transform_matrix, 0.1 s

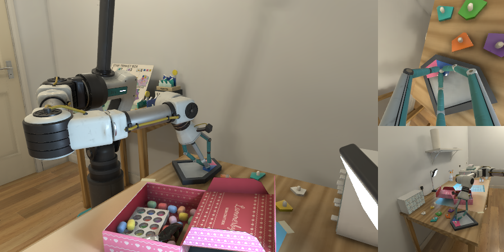R 491 133 35, 8 54 -84, -13 -83 -54, 9, tips 0 -11 199, 10 5 199, -10 5 199. Camera 1061 -609 462, -63 72 -29, 75 66 -1
matrix: 0.988 -0.128 0.084 0.491 -0.153 -0.830 0.536 0.133 0.001 -0.542 -0.840 0.035; gripper: 0.009; thumb: 0.000 -0.011 0.199; index: 0.010 0.005 0.199; middle: -0.010 0.005 0.199

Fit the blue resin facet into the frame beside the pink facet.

matrix: 0.988 -0.127 0.084 0.491 -0.153 -0.830 0.536 0.133 0.001 -0.542 -0.840 0.038; gripper: 0.012; thumb: 0.000 -0.013 0.199; index: 0.012 0.006 0.199; middle: -0.012 0.006 0.199
